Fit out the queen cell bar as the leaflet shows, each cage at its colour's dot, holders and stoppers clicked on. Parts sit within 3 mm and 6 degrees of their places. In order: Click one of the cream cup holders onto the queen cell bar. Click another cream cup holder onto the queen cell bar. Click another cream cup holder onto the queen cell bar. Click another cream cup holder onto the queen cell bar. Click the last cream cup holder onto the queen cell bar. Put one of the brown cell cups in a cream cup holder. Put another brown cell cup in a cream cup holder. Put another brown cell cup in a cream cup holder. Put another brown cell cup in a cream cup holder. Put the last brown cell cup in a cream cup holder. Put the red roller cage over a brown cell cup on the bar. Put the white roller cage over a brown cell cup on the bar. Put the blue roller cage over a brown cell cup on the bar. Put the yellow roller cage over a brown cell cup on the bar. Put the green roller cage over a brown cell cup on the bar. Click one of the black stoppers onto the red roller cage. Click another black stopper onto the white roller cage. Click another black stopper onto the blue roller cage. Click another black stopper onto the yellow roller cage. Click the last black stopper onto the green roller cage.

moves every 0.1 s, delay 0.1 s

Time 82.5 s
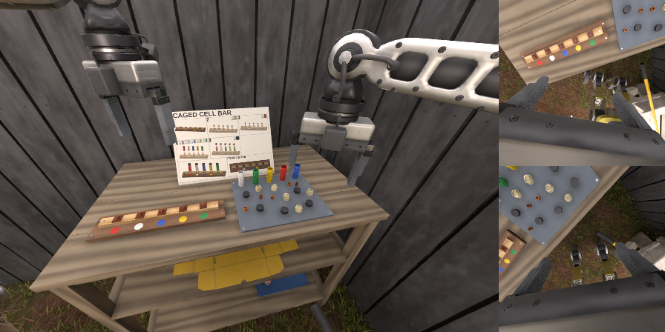C533 R539552321500600500593500464110e589508271 L450532327500600500593500464110e398486278 E521533

hold
R501500500
R504500500500501500500
R509501500500503501500
R515502499500506502500
R522503498500508502500
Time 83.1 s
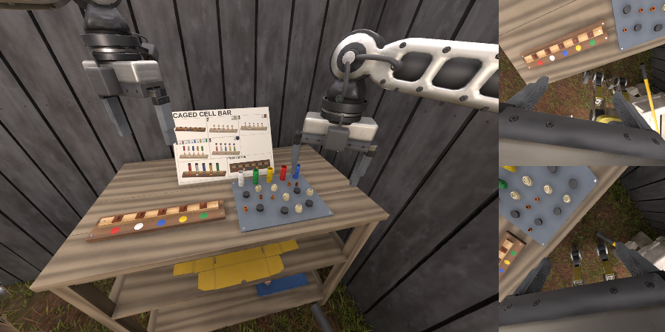C533 R541553321499600500593500462110e590509270 L450532327500600500593500464110e398486278 E521533

R528504497500510502500e521510489
R533505496500512503500
R538506494500514503500
R543508491500516503500
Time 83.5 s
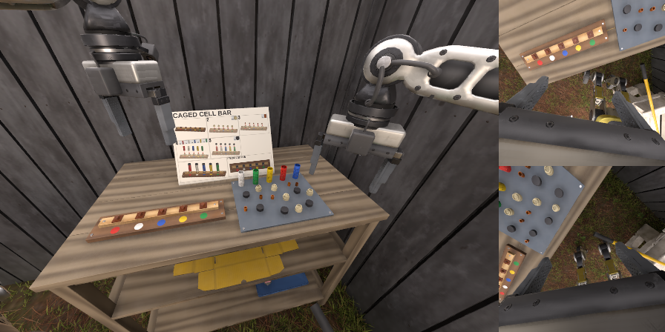C533 R553554320496600500586504449110e599512265 L450532327500600500593500464110e398486278 E521533

R546510487500518503500e531517473
R549511483499519503500
R551513479499520503500
R552514476499522502500
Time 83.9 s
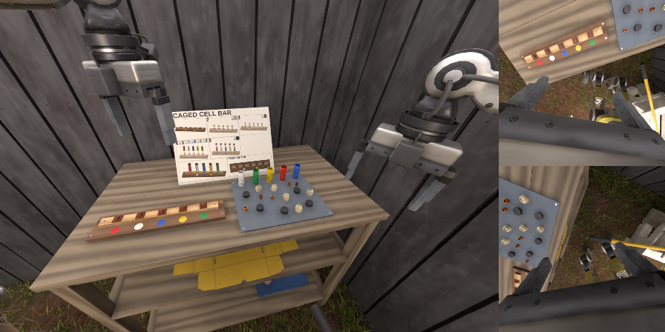C533 R572558315491600502569507428110e612518253 L450532327500600500593500464110e398486278 E521533

R552514471499523501500e525518457
R551515467498523501500
R550515463498523501500
R546515460498523500500
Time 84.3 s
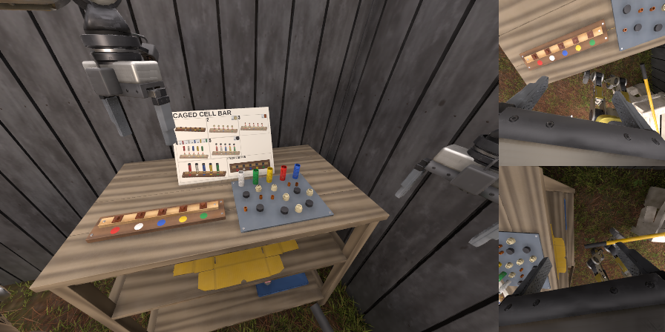C533 R595565302489599504541508409110e623525234 L450532327500600500593500464110e398486278 E521533

R542514457498522499500
R539513456498522499500
R535511456498521498500
R530509456497520498500
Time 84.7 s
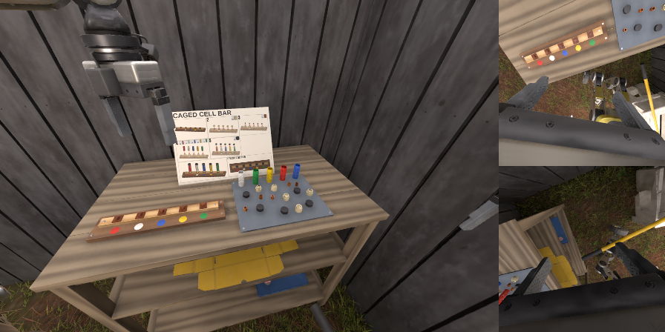C533 R613571284491599505509506401110e628529211 L450532327500600500593500464110e398486278 E521533

R526508457497518498500
R522507460497517497500
R518505464497515497500
R514504468498513498500
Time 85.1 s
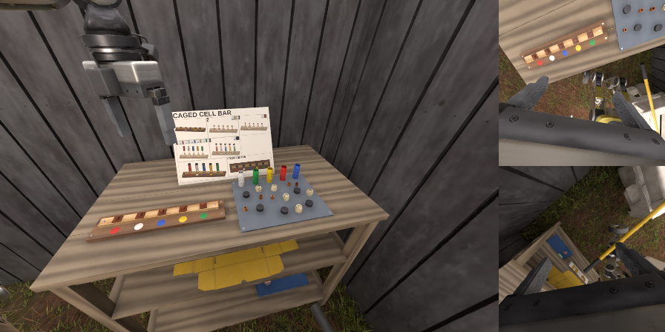C533 R624574267495600503484503401110e626531193 L450532327500600500593500464110e398486278 E521533

R511503473498511498500
R508502478498509498500
R506501484499506499500
R503501491499503499500
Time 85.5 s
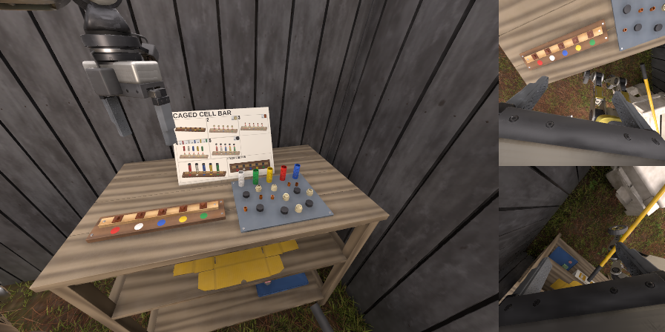C533 R630576253499600501464500407110e622532182 L450532327500600500593500464110e398486278 E521533

R501500497
R500500499500501500500
hold
R500500500500500500500
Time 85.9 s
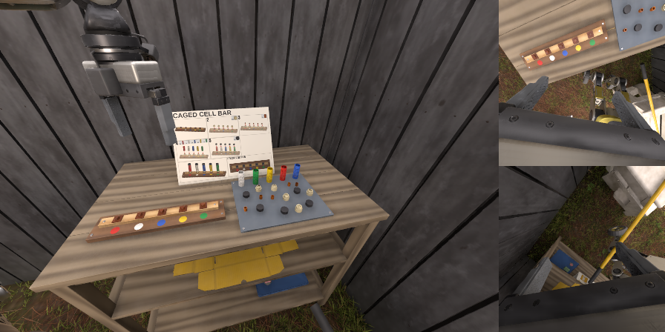C533 R631576251500600500461500408110e622532180 L450532327500600500593500464110e398486278 E521533

hold
B500500503
B500500510
B500500519
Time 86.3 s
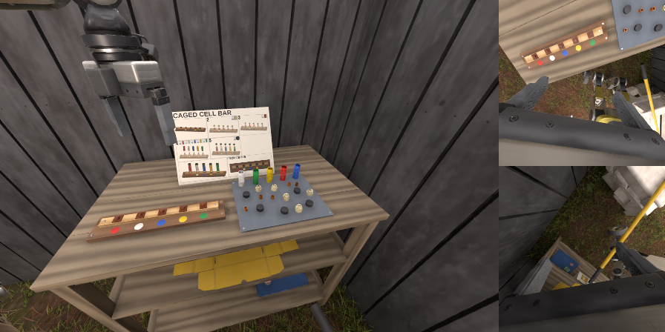C533 R631576251500600500461500408110e622532180 L450532327500600500593500464110e398486278 E521533

B500500528
R500500501 L499500500 B500500537
B500500545
R499500501 B500500552
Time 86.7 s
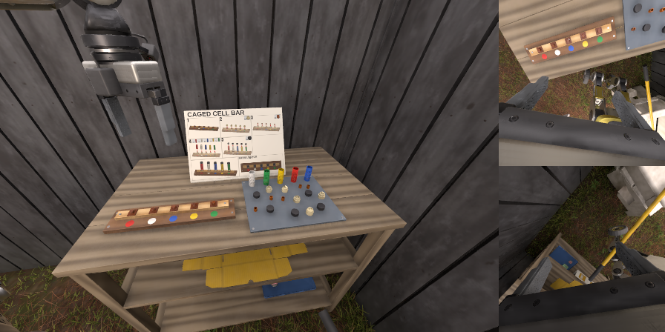C533 R631576251500600500461500408110e622532180 L450532327500600500593500464110e398486278 E521533

B500500559
B500500565
L499500500 B500500570
B500500575
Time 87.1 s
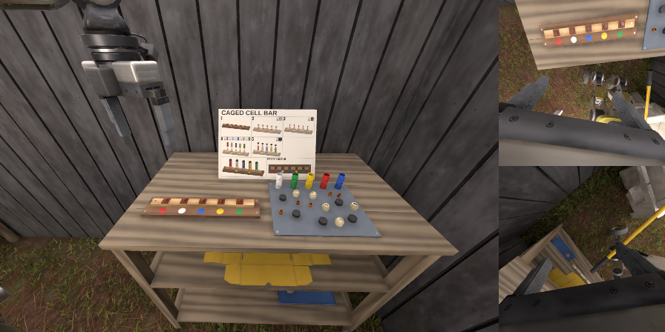C533 R631576251500600500461500408110e623532184 L450532327500600500593500464110e396486275 E521533

R500500501 B500500578
L500500499 B500500580
B500500581
B500500582
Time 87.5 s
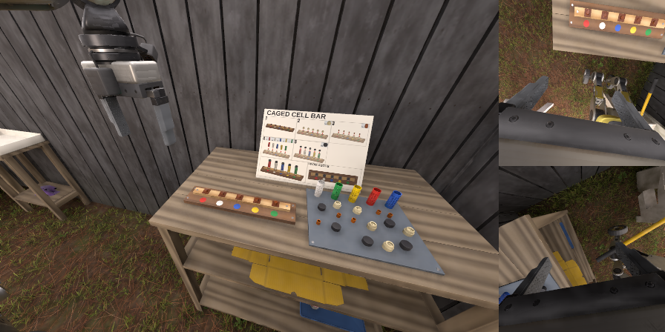C533 R631576251500600500461500408110e622532181 L450532327500600500593500464110e397487277 E521533

B500500581
B500500579
B500500576
B500500573
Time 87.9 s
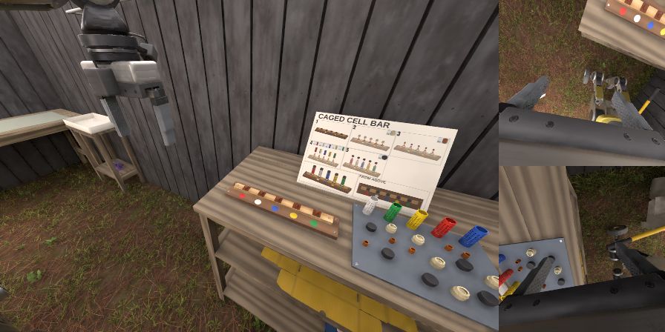C533 R631576251500600500461500408110e623532184 L450532326500600500593500464110e396487274 E521533

B500500568
B500500562
R500500499 B500500555
B500500548
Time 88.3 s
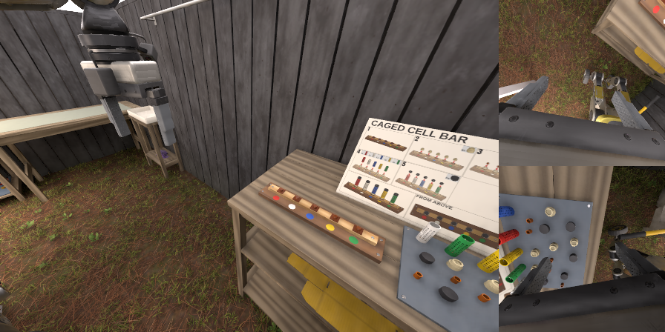C533 R631576251500600500461500408110e623532183 L450532327500600500593500464110e396487275 E521533

L501500501 B500500541
B500500533
R501500499 B500500524
B500500515
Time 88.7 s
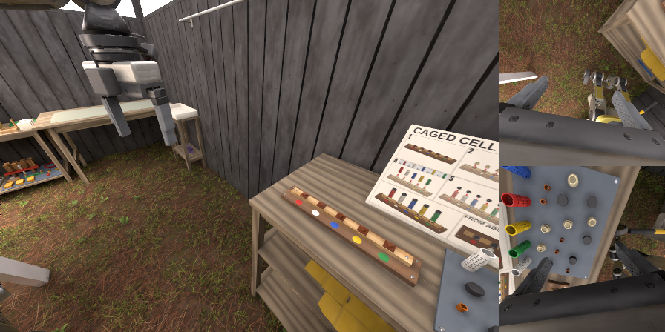C533 R631576251500600500461500408110e622532180 L450532327500600500593500464110e398486278 E521533

L501500500 B501500507
L501500500 B510500508
R500500500 B524500517
B536501527
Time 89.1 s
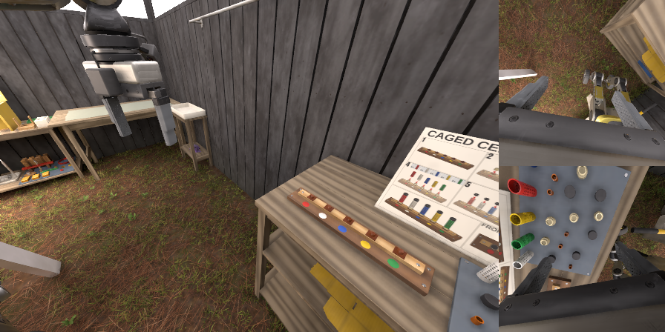C533 R631576251500600500461500408110e622532181 L450531327500600501593500464110e398486278 E521533

L500502503 B537501528
B526501519
hold
hold
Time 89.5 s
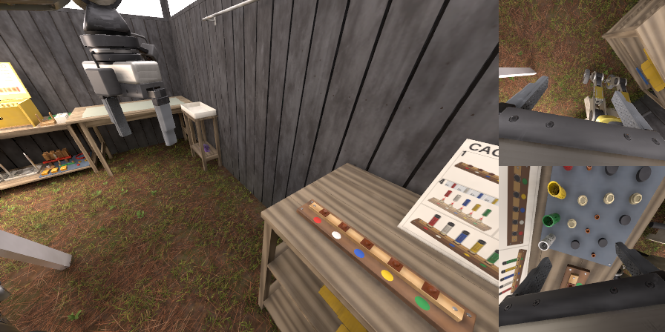C534 R631576251500600500461500408110e621531179 L450532327500600500593500464110e398486277 E521533

hold
hold
hold
hold
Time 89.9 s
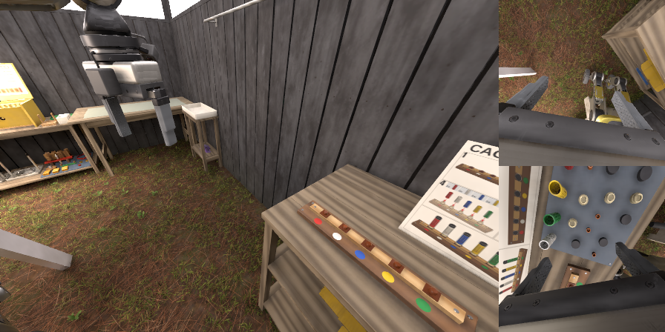C533 R631576251500600500461500408110e622532180 L450532327500600500593500464110e398486278 E521533

hold
E488501
E463503
E430505
E398508
